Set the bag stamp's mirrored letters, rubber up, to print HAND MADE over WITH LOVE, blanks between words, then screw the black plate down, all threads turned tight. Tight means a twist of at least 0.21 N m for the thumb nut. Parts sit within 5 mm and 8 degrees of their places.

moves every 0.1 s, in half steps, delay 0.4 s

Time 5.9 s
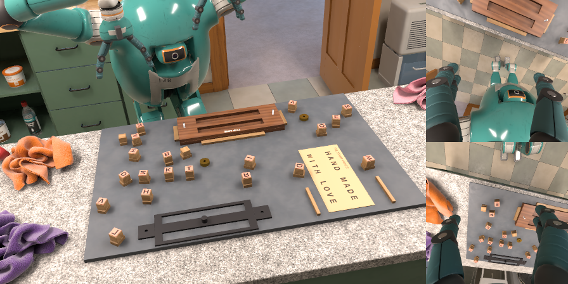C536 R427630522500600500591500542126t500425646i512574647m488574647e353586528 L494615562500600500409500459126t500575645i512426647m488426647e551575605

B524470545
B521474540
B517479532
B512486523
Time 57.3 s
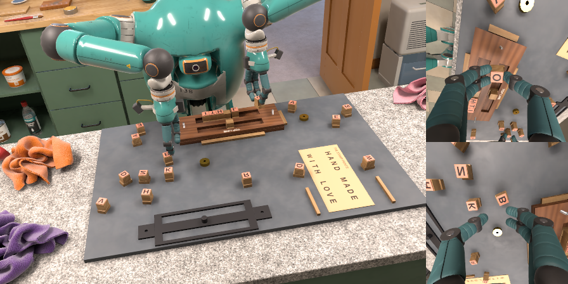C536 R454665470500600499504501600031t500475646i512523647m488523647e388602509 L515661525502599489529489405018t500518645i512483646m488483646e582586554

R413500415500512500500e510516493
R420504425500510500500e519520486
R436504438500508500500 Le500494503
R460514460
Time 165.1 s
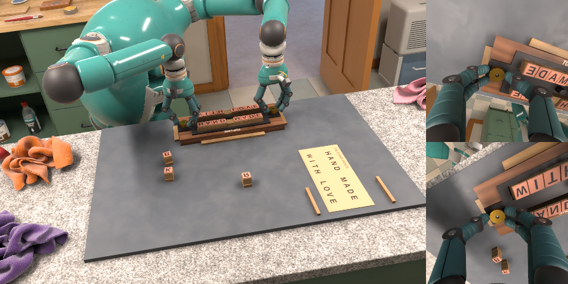C536 R463671513500600500600500498026t500478646i512521646m488521647e405609465 L530671523500600500418500443027t500522645i512479647m488479646e535614598

R502500499500388500500 L503498500500388500500
R502500499500388500500 L500498500500388500500
R500500500500390500500e500506500 L500500500498390501500
R500500500498388501500 L501500502498388501500
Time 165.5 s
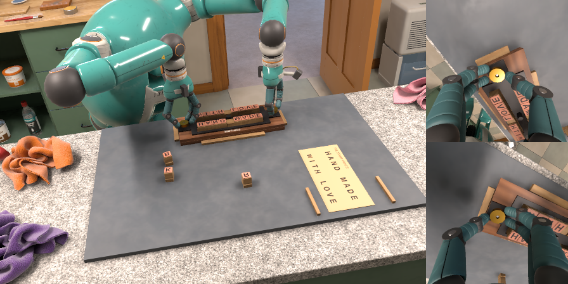C536 R463671513500600500569500572027t500478646i512521646m488522647e405611465 L530672523500600499486499401027t500523645i512479647m488479646e535613598

R500500500498388501500 L501500502501388502500
R501500502500388503500 L501502502501388502500
R503500500501388502500e503504500 L500500500498388501500e497482500
R501500502500390500500 L500498500498390501500
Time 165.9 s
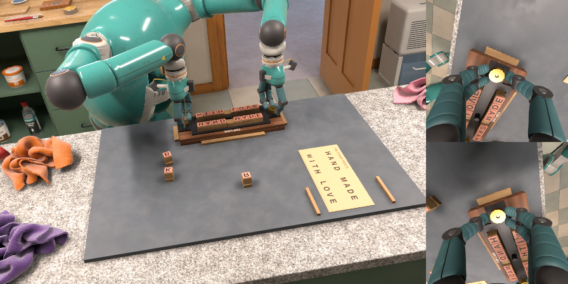C536 R464671512501600500493500600027t500478646i512521646m488522647e405612465 L531671523500600499564499423027t500523645i512479647m488479646e535611598

R500500500500390500500 L501498502500388500500
R500500500500388500500 L501500502500388500500
R500500500500388500500e504504502 L498500501498388501500
R500500503498388501500 L498500501498388501500
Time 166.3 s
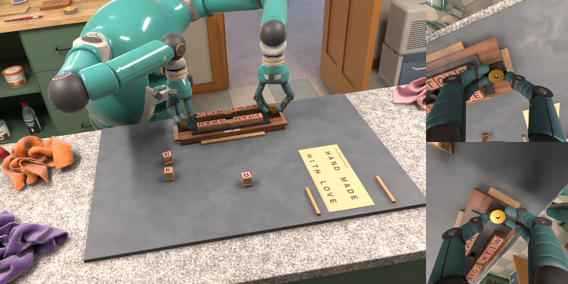C536 R464671513500600501428499570027t500478646i512521646m488522647e406614465 L531672523500600500599500485027t500523645i512479647m488479646e535609598

R500500503498396501500 L498500501500396500500
R500500500501434502500 L500500500501436502500
L500500500498478501500
L500502500500496500500
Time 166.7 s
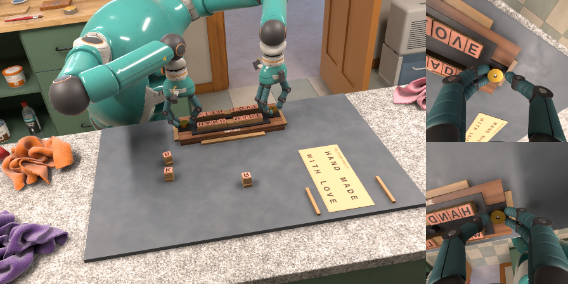C536 R464671513500600500401500484027t500478646i512521646m488522647e406616464 L531671524500600499570501571027t500523645i512479647m488479646e534606598

hold
hold
R500502500500504500500t500505500i500497500m500496500 L500498500500504500500t500497500i500505500m500504500
R500502500499514498500i500496500m500495500 L500498500500516500500t500496500m500505500
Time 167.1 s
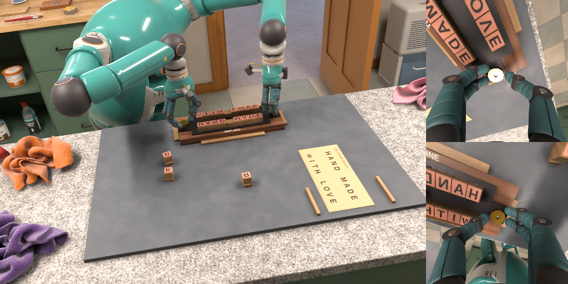C536 R464671513500600501415500447027t500478646i512521646m488522647e407617464 L531671524500600499538501593027t500523645i512479647m488479646e534605598

R500500500499550498500t500505500m500495500 L502498499500552500500i500506500
R500500500500590500500t500500499i500496501m500499500e498488501 L503500500500588500500t500496500i500500499m500505500
R502500499500608500500t500500499i500496500 L502500499500606500500t500501500i500502499m500501500
R502500499500610500500t500506498i500498499m500497499 L500502500502610499500t500497499i500505498m500503499
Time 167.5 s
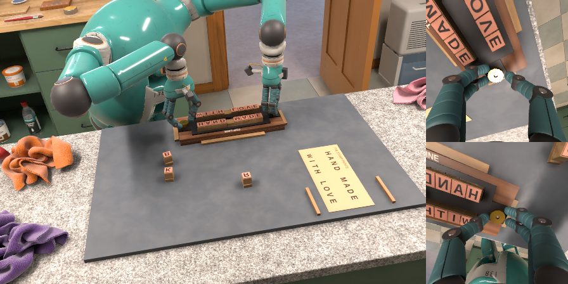C536 R464671513500600500414500449024t500480646i512520646m488520647e407617464 L530671524500600500540500592024t500521645i512480647m488480646e533605598

R500500500502612499500t500510497i500497498m500493498 L500502500502612499500t500493498i500509498m500506498
R500500500500610497500t500511497i500495498m500492498e493488500 L501500502502610499500
R498500501499610498500t500508498 L501500502499612498500t500492497m500506498
R498500501500612500500i500494498 L500500500500612500500t500492497m500507498
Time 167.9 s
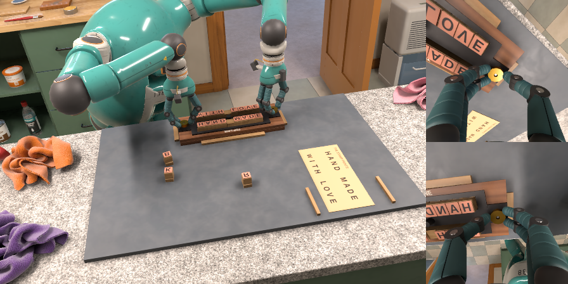C536 R464671513500600500401500512021t500480645i512517647m488519647e406615464 L531671523499600499587501549021t500520645i512481647m488482647e534608598

R501500502500612500500t500508497 L501500502502612499500t500491496i500508497m500507497
R501500502500612500500t500510496i500494497m500492497e498488501 L500500500502612499500
R501500502500610500500t500511496i500493497m500491497 L501500502499610498500
R501500502499610498500 L501500502499610498500
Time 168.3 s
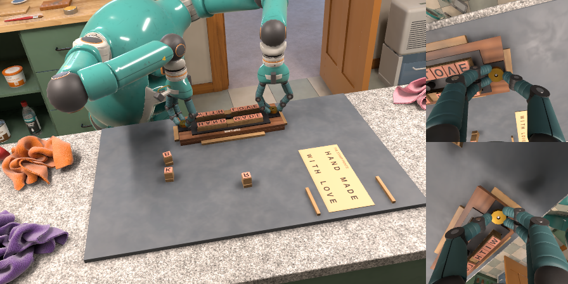C536 R464671512500600500433500574019t500482645i512517646m488518647e405614465 L531671523500600499598500479018t500518645i512483647m488483646e535610598

R501500502499612498500 L501500502500612500500
R501500502500612497500i500493498 L501500502502612499500
R503500500500612497500e497488502 L501500502500610497500e501502502
R503500500500612500500 L501500502499612498500
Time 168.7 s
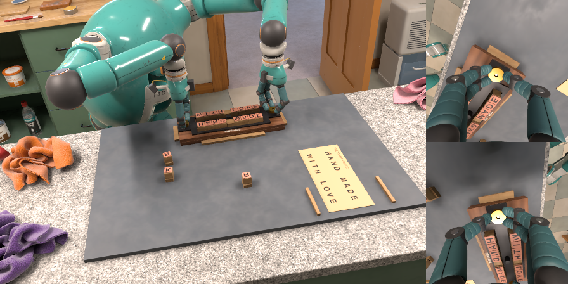C536 R463671512500600500509500600018t500482645i512517646m488518647e405612465 L530671523500600500551500414018t500519645i512484647m488484646e535612597

R503500500500612500500 L501500502500612500500
R503500500499612498500 L501500502502612499500
R502500499499612498500e497486502 L500500500502612499500
R502500499499610498500 L501500502502610499500
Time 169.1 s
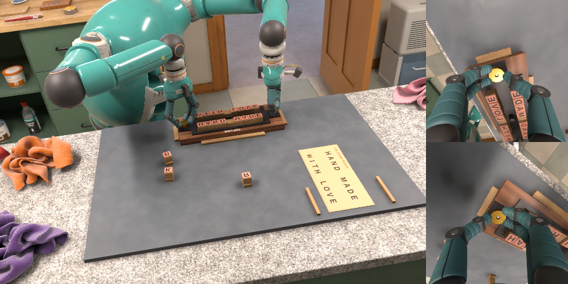C536 R463671513500600500586500552018t500482645i512517646m488518647e405610465 L530671523500600499461500408018t500519645i512484646m488484646e535614598

R502500499499612498500 L501500502500612500500t500491497i500505498m500504499
R502500499499612498500 L500500503500612500500t500492498i500504499m500503500
R502500499500610500500 L500500503500610500500t500491497i500506498m500504499
R502500499500612500500e500490503 L501500502502610499500t500493498i500506499
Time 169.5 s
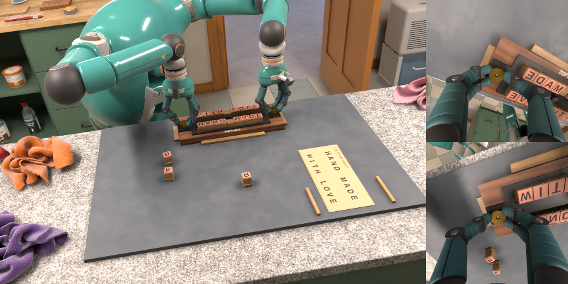C536 R463671513500600500596500472018t500482645i512517646m488518647e405608466 L530671523500600500406500466018t500519645i512484646m488484646e536615597

R502500499499612498500 L501500502500610497500t500492497i500507498m500506498
R502500499499610498500 L501500502499610498500t500491497i500508498
R500500497500612500500 L501500502500612500500i500509497m500507498e501498502
R500500497500604500500 L501500502502606499500
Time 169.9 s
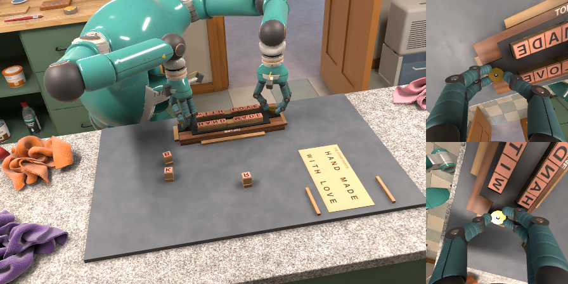C536 R464671513500600501544501410018t500482645i512517646m488518647e405607466 L530671523499600500412500547018t500518645i512483647m488483646e536617598

R499500498500566500500 L500500500502566499500t500492497i500508497m500506498
Lt500491497i500509497m500507497
L500500500500504500500
Lt500495498i500506498m500505498
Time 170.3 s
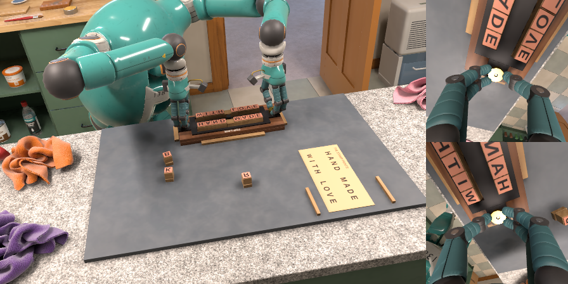C536 R464671513500600501464501407018t500482645i512517646m488518647e405606466 L530671524500600499474501597018t500518645i512483647m488483646e536617598

hold
Rt500508497i500495498m500494498 Lt500496499i500505499m500504499
Rt500503499i500498499m500498499 L500500500500498500500t500498500i500502500m500501500
R498500501498488501500t500499500i500501500m500501500e504494502 L500500500500488500500t500501500i500499500m500499500
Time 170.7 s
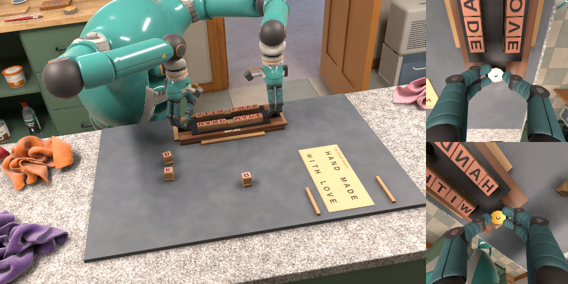C536 R464671513500600501447501415018t500482645i512517646m488518647e405605466 L530671523500600500493500600018t500518645i512483647m488483646e536618598

R498500501498450501500t500498500i500502500m500502500 L498500501500450500500t500502500i500498500m500498500
R498500501500410500500t500497500i500503500m500504500 L498502501500412500500t500503500i500497500m500497500
R500500500500392500500i500503500 L500502500498394501500
R499500498500388500500i500502500e497502500 L500500500498388501500t500501500
R500500500500390500500i500501500 L499498498500388503500i500498500
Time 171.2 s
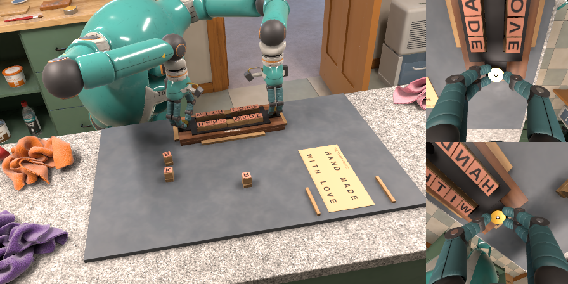C536 R464671513500600500454500411021t500481646i512518646m488518647e405605466 L530671523500600500485500599021t500519645i512482647m488482647e536617598

R498500501500390500500t500499500 L499498498498390501500i500499499
R499500498501388502500 L500500497500388500500
R499500498501388502500 L502500499500388500500t500501500m500499500
R499500498500388500500e500504500 L500500500500388500500e498490501
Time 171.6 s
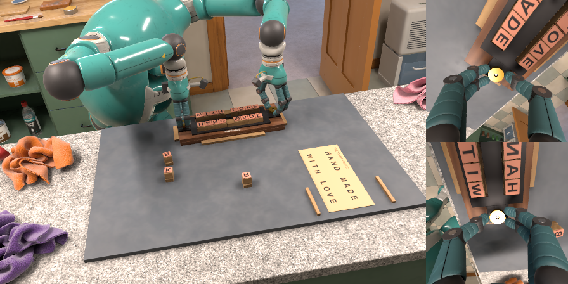C536 R464671513500600500521500402026t500478646i512521646m488522647e405606466 L530672524500600499426500567025t500522645i512479647m488480647e536617598

R500500500500388500500 L500500500498390501500
R502500499500388500500i500501501 L499500498498388501500
R500502497500388500500 L502500499500388503500
R500500497500388500500i500501500e501502502 L502500499501388502500
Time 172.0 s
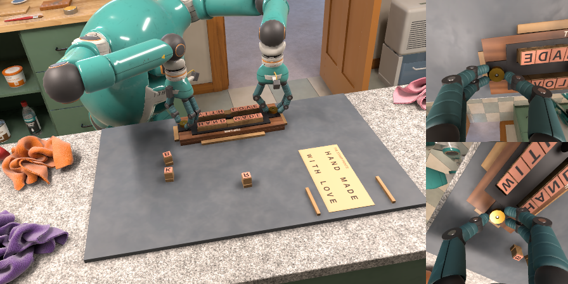C536 R463671513500600501591500458027t500477646i512521646m488522647e405608466 L530671523500600500402500481026t500522645i512479646m488479647e536615598

R500500500498390501500 L502500499500388500500
R500498500498390501500 L500500500500388500500e497486500
R500500500500388500500 L501500502498390501500
R502500499501388502500 L502500499498388501500
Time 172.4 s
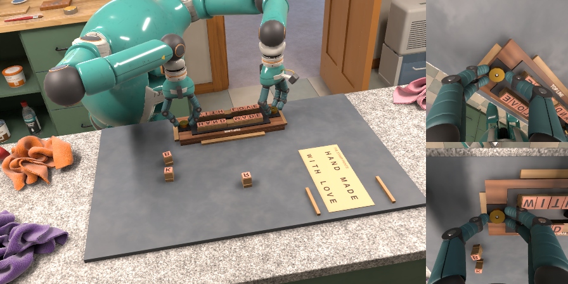C536 R463671513500600501592500539028t500477646i512522647m488522647e405610465 L530671523499600500448499414027t500523645i512478646m488479647e535614597

R502500499501388502500 L500500500500388500500
R503500500500388500500e504506499 L501500502500388500500
R500500500500390500500 L501500502498390501500
R501500502498388501500 L503500500498388501500
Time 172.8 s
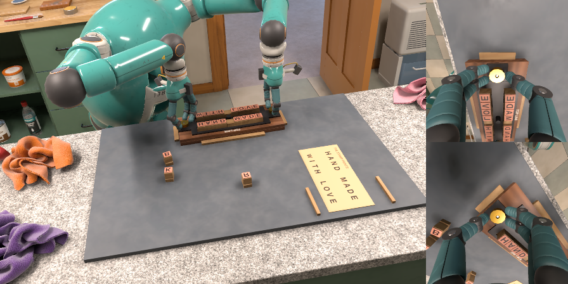C536 R463671513500600500543500590028t500477646i512522646m488522647e405611465 L531672523500600499518499402027t500523645i512478646m488479647e535612598

R501502502498388501500e503506498 L500500500501390502500
R500500500500388500500 L500498500501390502500
R500500500500388500500 L498500501498388501500
R500500500500390500500e503508500 L500500503498388501500
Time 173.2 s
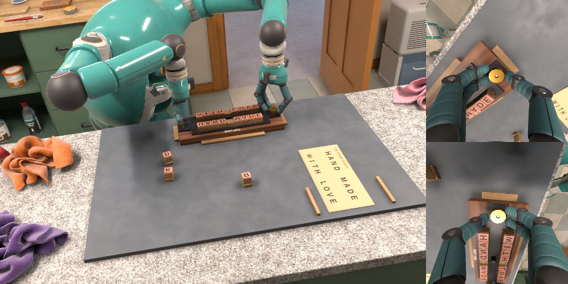C536 R464671512500600501453500588028t500477646i512522646m488522647e406614465 L531672523500600499590500456027t500523645i512478646m488479647e535610598

R501500502501390502500 L501500502498388501500e497482502
R501500502500390503500 L500500500500390500500
R500500500500394500500 L498498501500396500500
R500500500500434500500 L498500501501434502500
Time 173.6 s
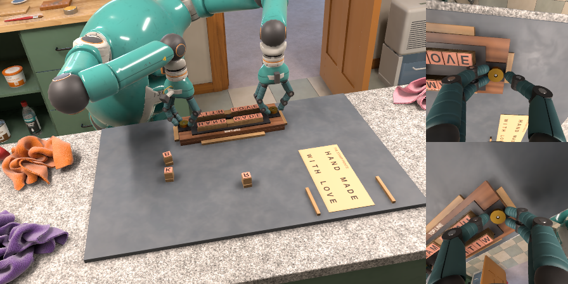C536 R464671513500600500403500525028t500477646i512522646m488522647e406616464 L530672523500600499593500537027t500523645i512478646m488479647e534609598

R500500500500476500500
L500502500500496500500
R500500500
L500500500
